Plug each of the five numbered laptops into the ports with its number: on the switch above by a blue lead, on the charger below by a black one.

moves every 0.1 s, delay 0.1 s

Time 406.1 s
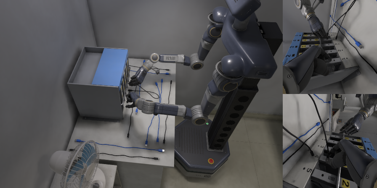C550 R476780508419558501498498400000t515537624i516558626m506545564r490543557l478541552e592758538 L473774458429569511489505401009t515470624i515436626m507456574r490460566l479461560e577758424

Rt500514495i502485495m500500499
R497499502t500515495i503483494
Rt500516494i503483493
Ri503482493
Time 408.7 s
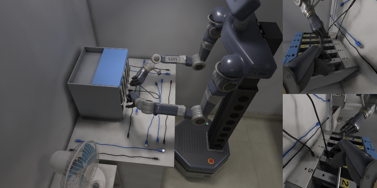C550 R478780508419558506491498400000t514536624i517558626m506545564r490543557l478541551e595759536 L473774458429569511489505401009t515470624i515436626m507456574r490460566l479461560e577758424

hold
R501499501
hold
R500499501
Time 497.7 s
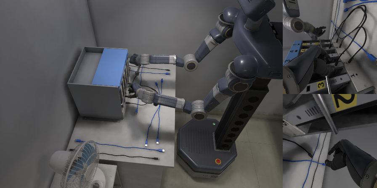C550 R487782559525582551411499546010t515529624i515564625m506544574r490540566l478539559e577743518 L476773477430569516482505402009t515471624i515436625m506457574r490460566l478461559e578753429

hold
hold
hold
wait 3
R501519500502500499500
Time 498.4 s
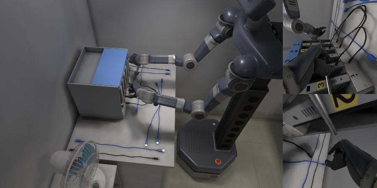C550 R486782559526582551412499547010t515529624i515564625m506544574r490540566l478539559e575742519 L476773477430569516482505402009t515471624i515436625m506457574r490460566l478461559e578753429

R501538499504500498500
R501543499505500498500
R500540499505500498500
R501533499
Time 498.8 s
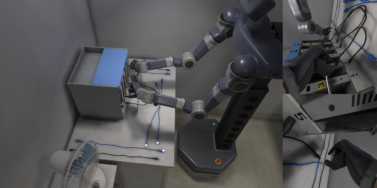C550 R486800559529577557412498547010t515529624i515564625m506544574r490540566l478539559e571739521 L476773477430569516482505402009t515471624i515436625m506457574r490460566l478461559e578753429

R501524499
R502516500
R502510500
R502505500
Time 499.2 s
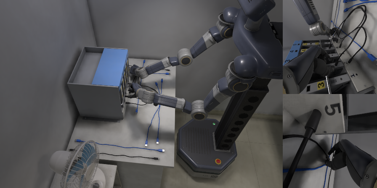C550 R486807559529577557412498547010t514529624i515564625m506544574r490540566l478539559e567735523 L476773477430569516482505402009t515471624i515436625m506457574r490460566l478461559e578753429

Rt502501500
Rt502505499i500496499m500500499r500500499
Rt502510498i501492498m500500497r500500497l501500498
Rt503512497i502490497
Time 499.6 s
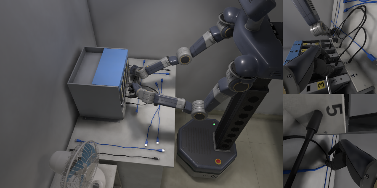C550 R486807559529577558412498547008t513530624i515564625m506544574r490540565l478539559e566733523 L476773477430569516482505402009t515471624i515436625m506457574r490460566l478461559e577753429

R504503500m500500497r500500497l501501497
Ri501492498m500500497r500500497
R505500499m500500497l501500498
R505497499m500500497r500500497l500500498
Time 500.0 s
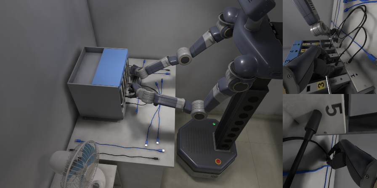C550 R486807559528577557412497547000t515538622i516560624m507544570r490540561l479540556e566734523 L476773477430569516482505402009t515471624i515436625m506457574r490460566l478461559e577753429

R504491500t501504499i501493498m500500497l500500498
R502484500t500504499i501495499m500500497r500501497l500500498
R502485500t500501500i500499500m500500497l500501498
Rt499500500i500501500
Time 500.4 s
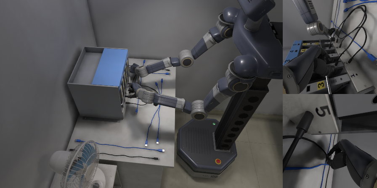C550 R486803559529577557412498547000t515537623i516559624m507544566r490540558l479540553e570738522 L476773477430569516482505402009t515471624i515436625m506457574r490460566l478461559e578753429

R502497500t500501500i500499500m499500500r500501500l500501500
Rm500500501r500501501l500500501
Rm500500502
R501497501500498500500
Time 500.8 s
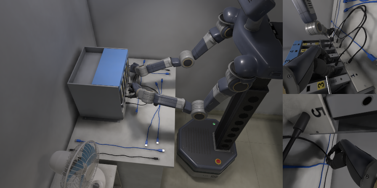C550 R486802559529577557412498547001t515536623i516560625m507544566r490542559l478541553e571739522 L476773477430569516482505402009t515471624i515436625m506457574r490460566l478461559e578753429

R501491501498494501500t500502500
R501486500497489502500
R503482499496485502500r500500501
R504481497497483501500i500497499e526517496
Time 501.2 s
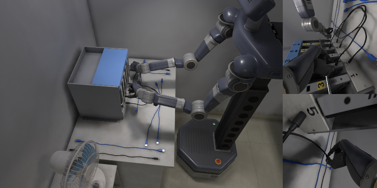C550 R486798559521579557407498536001t515536623i516560625m507544566r490542559l478541553e577744521 L476773477430569516482505402009t515471624i515436625m506457574r490460566l478461559e578753429

R505482494498482501500
R506484491498482500500t500502499
R507486489499482500500
R506488487500481500500
